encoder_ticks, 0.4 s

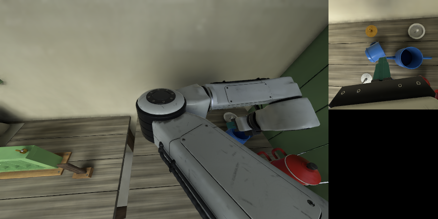R joints -32 80 97 123 -51 -92 86, 726 -159 228, 44 3 -90, 5 -100 -1, 0. Torso joints 556. Base. Head -10 50. Camera 518 182 653, 63 -11 -77, -17 -98 0
1683,2956,3153,3449,1463,998,3025,0,556,0,0,2048,1934,2617

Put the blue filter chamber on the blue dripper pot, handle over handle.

1774,2965,3160,3386,1473,895,2817,36,556,0,0,2048,1935,2617
